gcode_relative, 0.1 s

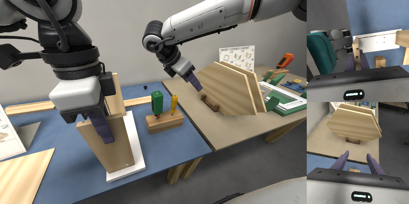R 482 -315 244, 4 -71 -70, -100 -6 0, 72. L 331 39 235, -5 1 -100, 100 2 -5, 15. Base. Camera 152 -26 470, 73 -23 -64, -30 -95 0

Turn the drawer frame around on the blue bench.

T2 G91 G1 X0.5 Y-0.1 Z7.9 A0.0 B0.0 C0.0 S0.1
